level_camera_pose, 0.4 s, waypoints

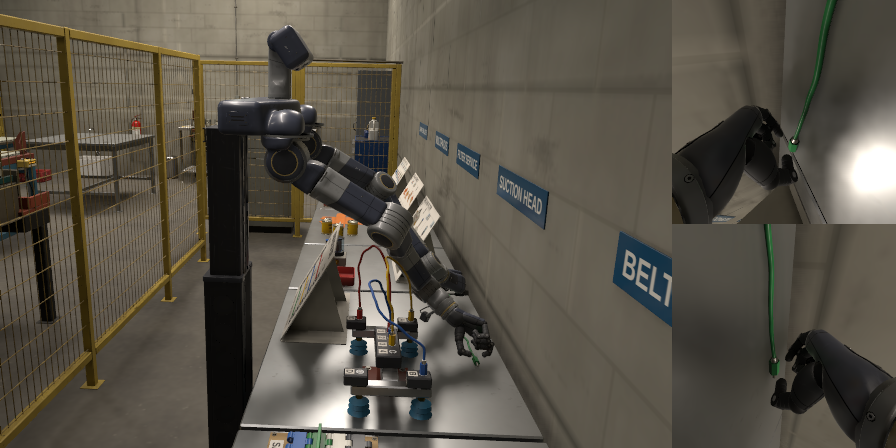R 398 698 1397, 11 63 -77, 97 9 22, 17, tips 16 24 106, 17 70 108, 6 44 74, -10 41 66, -22 39 59. L 415 696 1882, -2 62 78, -99 -9 5, 18, tips 17 -24 106, 17 -70 108, 6 -43 74, -10 -40 66, -22 -39 59. Base. Camera 1569, 1 23 97, 100 -2 0
R599675599511563423597509522017t500500500i500500500m500500500r500500500l500500500 L604674720498562578401491505018t500500500i500500500m500500500r500500500l500500500 B500500500

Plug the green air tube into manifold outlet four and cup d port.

R599680599512563423597510523017 L604679721498562578401490505018m499500499
